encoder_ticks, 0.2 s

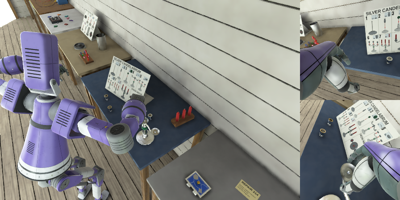R joints 65 112 -47 129 113 -42 -22, 355 -342 177, -2 -2 -100, 80 59 -3, 60, tips 15 9 125, 23 84 125, 6 84 126, -10 40 65. L joints 66 108 -29 139 92 -50 57, 381 264 252, 4 -34 -94, -100 -9 -1, 37, tips 15 -11 124, 15 -82 125, 6 -44 74, -10 -40 66. Torso joints 444. Base. Camera -294 -773 1035, 64 32 -70, 43 -90 -1
2786,3328,1516,3511,3337,1566,1802,60,15,9,125,23,84,125,6,84,126,-10,40,65,2800,3271,1715,3633,3090,1479,2697,37,15,-11,124,15,-82,125,6,-44,74,-10,-40,66,444,0,0,2048

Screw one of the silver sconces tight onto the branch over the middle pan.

2786,3328,1516,3511,3337,1566,1802,66,15,6,125,23,87,125,6,87,126,-10,40,66,2800,3271,1715,3633,3090,1479,2697,37,15,-11,124,15,-82,125,6,-44,74,-10,-41,65,444,0,0,2048
